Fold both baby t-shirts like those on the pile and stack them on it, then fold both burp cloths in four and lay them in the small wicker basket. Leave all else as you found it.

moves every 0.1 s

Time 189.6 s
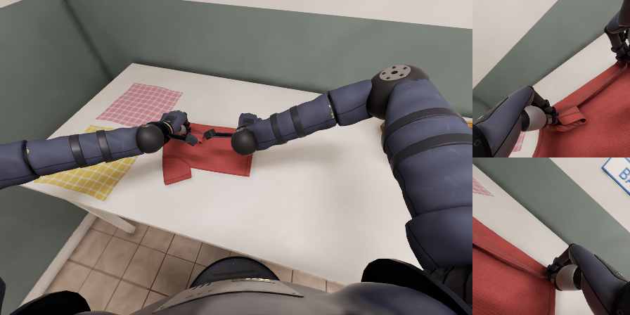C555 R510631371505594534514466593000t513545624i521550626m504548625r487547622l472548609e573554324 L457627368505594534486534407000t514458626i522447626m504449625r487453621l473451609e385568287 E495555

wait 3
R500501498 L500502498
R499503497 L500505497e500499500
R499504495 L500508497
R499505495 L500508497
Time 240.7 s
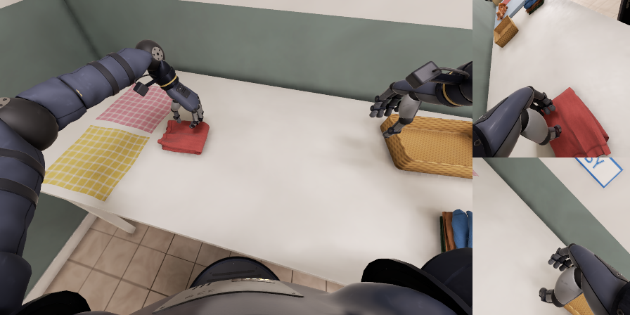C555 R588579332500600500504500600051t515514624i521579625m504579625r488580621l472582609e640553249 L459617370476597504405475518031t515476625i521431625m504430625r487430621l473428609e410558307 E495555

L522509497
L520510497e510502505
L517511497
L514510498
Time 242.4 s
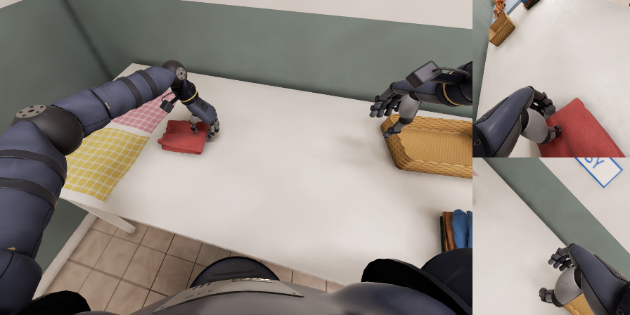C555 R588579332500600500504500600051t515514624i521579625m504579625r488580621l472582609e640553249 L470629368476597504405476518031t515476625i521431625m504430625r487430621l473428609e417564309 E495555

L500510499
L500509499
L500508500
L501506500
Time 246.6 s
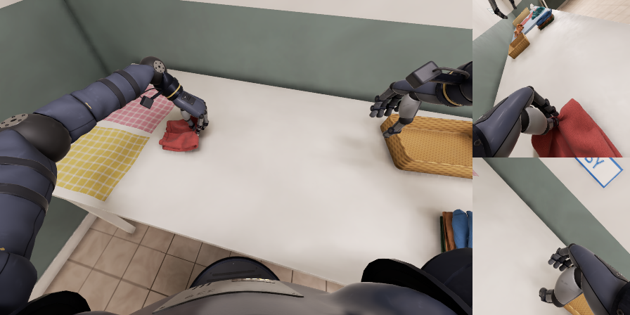C555 R588579332500600500504500600051t515514624i521579625m504579625r488580621l472582609e640553249 L466623368496600501402496519000t515461625i522447626m505447626r487453622l472451609e411566306 E495555

L500499500
hold
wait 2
L499497500
L498495500
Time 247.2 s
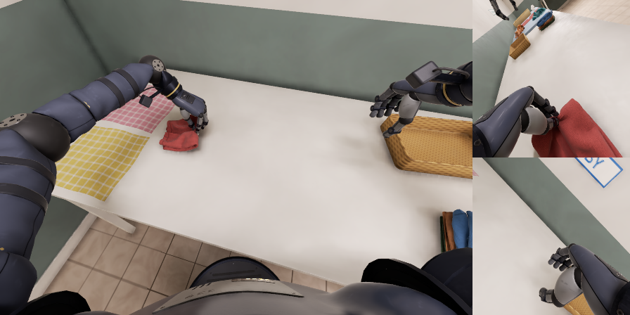C555 R588579332500600500504500600051t515514624i521579625m504579625r488580621l472582609e640553249 L466622368496600501402496519000t515461625i522447626m505447626r487453622l472451609e411566306 E495555

L497493500
L497492500
L496491501
L496491501
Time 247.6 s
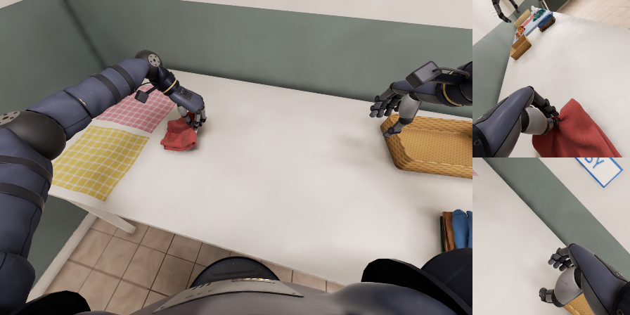C555 R588579332500600500504500600051t515514624i521579625m504579625r488580621l472582609e640553249 L465619369496600501402496519000t515461625i522447626m505447626r487453622l472451609e410564306 E495555

L496490501500499500500
L496489500
L495489500
L495488500
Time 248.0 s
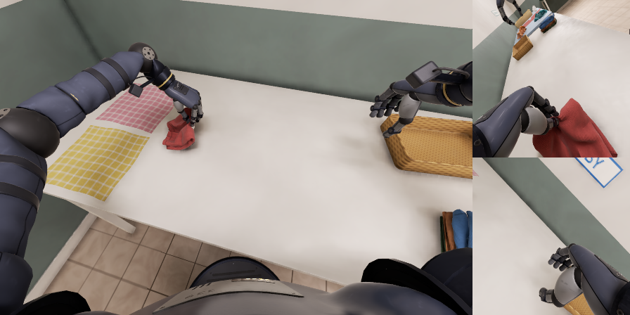C555 R588579332500600500504500600051t515514624i521579625m504579625r488580621l472582609e640553249 L463614369496600501402496518000t515461625i522447626m505447626r487453622l472451609e408562306 E495555

L495487501500499500500e496490499
L494486501
L494486501500499500500
L494486501500499500500
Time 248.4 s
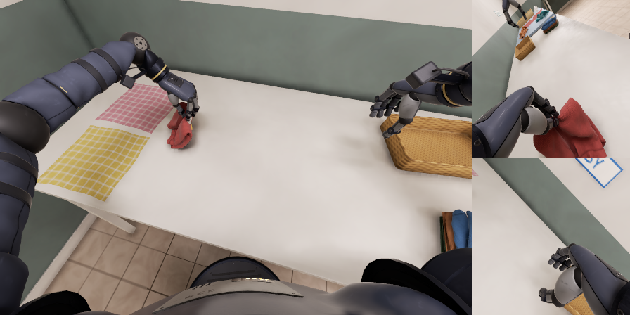C555 R588579332500600500504500600051t515514624i521579625m504579625r488580621l472582609e640553249 L460608369496600501401496516000t515461625i522447626m505447626r487453622l472451609e407559306 E495555

L493485501500498500500
L493484501
L493484501500498500500
L492483501500497500500
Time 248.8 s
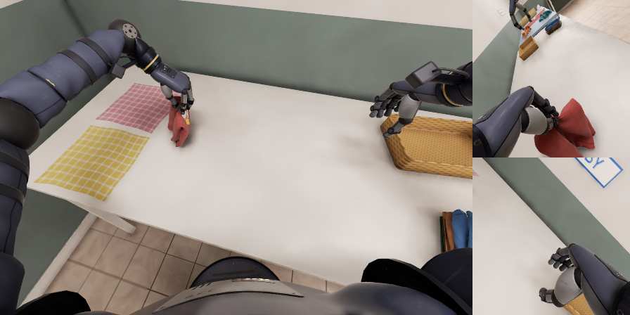C555 R588579332500600500504500600051t515514624i521579625m504579625r488580621l472582609e640553249 L457601370496600501401496513000t515461625i522447626m505447626r487453622l472451609e405556305 E495555

L491483501500496499500
L491482501500495499500
L492482501500494499500
L492482501500494499500
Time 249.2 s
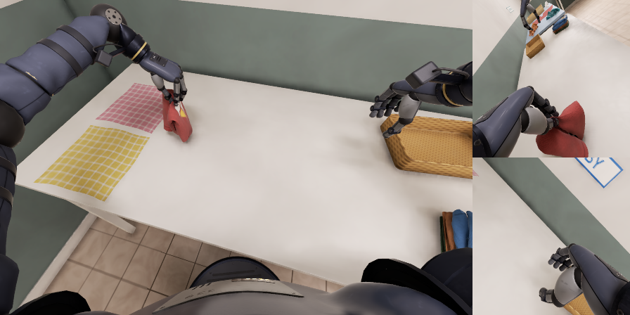C555 R588579332500600500504500600051t515514624i521579625m504579625r488580621l472582609e640553249 L453593370498600501400498505000t515461625i522447626m505447626r487453622l472451609e402553303 E495555

L491483501500493498500e491491495
L491483501500492498500e491491495
L491485501500491499500e491492494
L491486501500490499500
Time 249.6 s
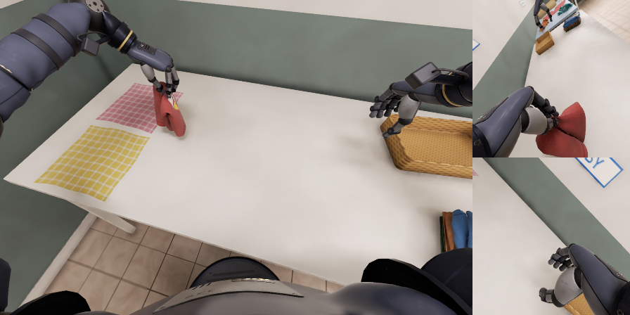C555 R588579332500600500504500600051t515514624i521579625m504579625r488580621l472582609e640553249 L449586371500600500400500492000t515461625i522447626m505447626r487453622l472451609e398549301 E495555

L491486501500489499500
L492486500500488498500
L492487500500486498500
L492487500500484499500
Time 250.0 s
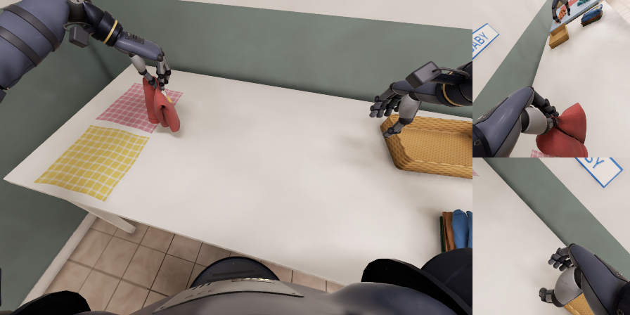C555 R588579332500600500504500600051t515514624i521579625m504579625r488580621l472582609e640553249 L446580371502600501404502472000t514461625i522448626m505446626r487453622l472451609e393547297 E495555

L492488500501483499500
L492488500501483498500
L492489500501483498500
L493490500501482499500e488491487
